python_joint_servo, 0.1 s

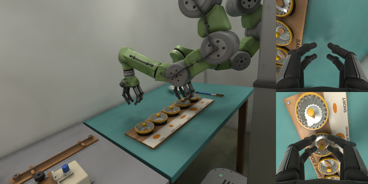R joints -46 -34 61 84 112 154 -7, 295 9 67, -1 -8 -100, -98 22 0, 29, tips 18 -22 147, 18 22 147, -18 23 147, -18 -23 146. L joints 9 -20 67 67 119 148 -52, 461 255 101, 0 0 -100, 95 30 0, 28, tips 19 22 147, 18 -22 146, -18 -22 146, -18 22 146. Torso joints 708. Base. Camera -206 751 413, 74 -60 -30, -66 -74 -15
right.servo_j([-0.805, -0.587, 1.065, 1.463, 1.960, 2.681, -0.127])
right.gripper.move(0.029)
right.move_thumb(0.018, -0.022, 0.147)
right.move_index(0.018, 0.022, 0.147)
right.move_middle(-0.018, 0.023, 0.147)
right.move_ring(-0.018, -0.023, 0.146)
left.servo_j([0.150, -0.356, 1.169, 1.161, 2.086, 2.589, -0.900])
left.gripper.move(0.028)
left.move_thumb(0.019, 0.022, 0.147)
left.move_index(0.018, -0.022, 0.146)
left.move_middle(-0.018, -0.022, 0.146)
left.move_ring(-0.018, 0.022, 0.146)
torso.move(0.708)
base.move(0.000, 0.000, 0.000)

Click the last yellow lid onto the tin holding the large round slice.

right.servo_j([-0.836, -0.700, 1.250, 1.427, 1.859, 2.795, -0.200])
right.gripper.move(0.048)
right.move_thumb(0.018, -0.033, 0.147)
right.move_index(0.018, 0.033, 0.147)
right.move_middle(-0.018, 0.033, 0.147)
right.move_ring(-0.018, -0.033, 0.146)
left.servo_j([0.149, -0.357, 1.169, 1.162, 2.085, 2.590, -0.900])
left.move_middle(-0.018, -0.023, 0.147)
left.move_ring(-0.018, 0.023, 0.147)
